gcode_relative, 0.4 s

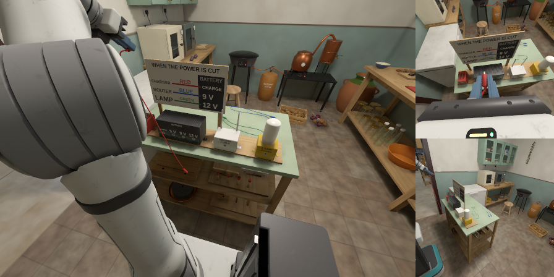R 336 -428 1372, -5 -75 -66, -100 8 -1, 12. Base. Head -75 40. Camera -55 68 1480, 20 -74 -64, -97 -26 0

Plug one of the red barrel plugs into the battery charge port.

G91 G1 X0.6 Y0.7 Z0.2 A0.0 B0.0 C0.0 S0.0
M100 (base) 66.9 -1.1 -4.2
